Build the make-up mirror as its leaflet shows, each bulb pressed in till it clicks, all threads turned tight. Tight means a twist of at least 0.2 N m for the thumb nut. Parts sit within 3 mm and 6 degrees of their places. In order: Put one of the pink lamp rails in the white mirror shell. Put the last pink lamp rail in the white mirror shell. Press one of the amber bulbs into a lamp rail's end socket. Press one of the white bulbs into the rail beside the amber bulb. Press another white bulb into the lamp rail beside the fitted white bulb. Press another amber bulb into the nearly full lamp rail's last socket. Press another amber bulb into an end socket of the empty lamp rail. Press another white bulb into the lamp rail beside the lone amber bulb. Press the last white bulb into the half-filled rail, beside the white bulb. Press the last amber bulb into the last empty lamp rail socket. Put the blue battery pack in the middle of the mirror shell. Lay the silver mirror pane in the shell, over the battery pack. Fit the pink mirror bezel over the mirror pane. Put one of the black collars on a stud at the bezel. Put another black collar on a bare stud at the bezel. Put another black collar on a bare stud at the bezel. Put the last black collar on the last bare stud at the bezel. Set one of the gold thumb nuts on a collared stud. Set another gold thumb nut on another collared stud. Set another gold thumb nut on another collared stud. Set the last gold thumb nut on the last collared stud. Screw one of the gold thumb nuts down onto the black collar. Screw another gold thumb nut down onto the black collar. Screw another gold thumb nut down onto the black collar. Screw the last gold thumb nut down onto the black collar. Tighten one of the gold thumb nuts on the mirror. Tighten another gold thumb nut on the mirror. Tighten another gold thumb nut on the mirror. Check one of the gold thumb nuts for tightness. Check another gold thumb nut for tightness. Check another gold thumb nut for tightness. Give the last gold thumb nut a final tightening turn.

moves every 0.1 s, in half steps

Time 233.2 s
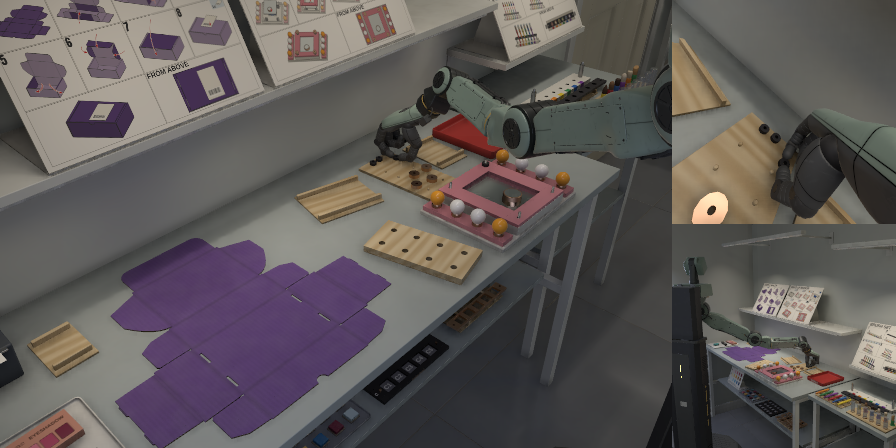C535 R532707620498600501418498557004t522538628i524570630m508552582r487549573e587640526

hold
Rm500501498r500501498
hold
R500494500
R500480500
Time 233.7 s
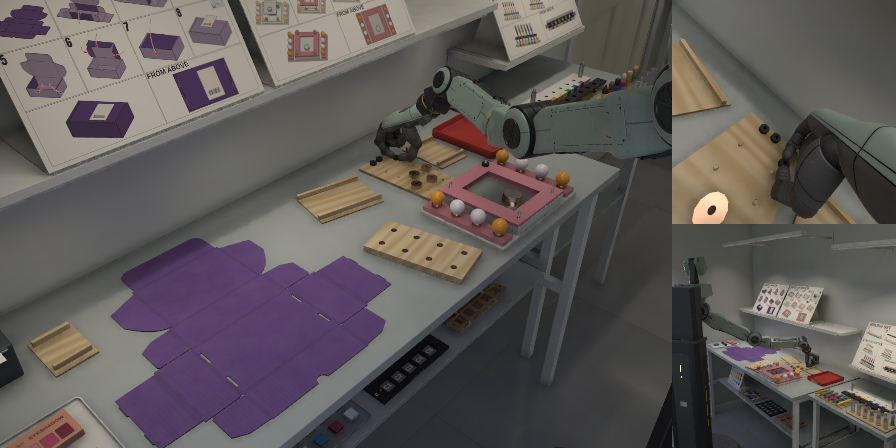C535 R532707620498600501418498557004t522539628i524570630m508553579r487550570e587640525

R505460497
R514438490
R526436483500504500500
R539452475500508500500
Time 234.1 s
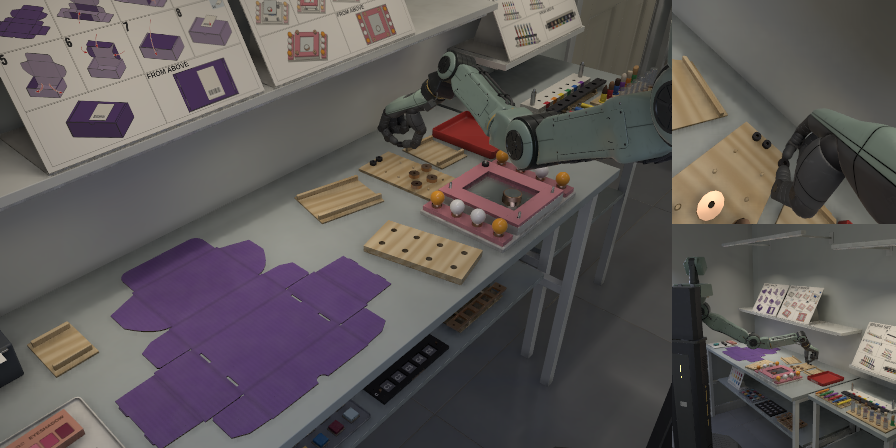C535 R535695619498600502419497558004t522539628i524570630m508553579r487550570e589646522

R547470466498510500500
R554478464498510500500
R566488456498512500500
R577498448498514498500
